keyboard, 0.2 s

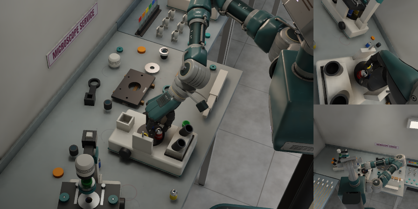R 59 1091 895, 0 100 -1, -93 -1 -37, 14, tips 13 27 124, 18 66 124, 6 45 69, -10 42 62, -22 40 56. Base. Camera 1186, 4 73 68, 100 -5 0

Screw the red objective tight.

> x8 thumb -8 5 0 index 8 -5 0
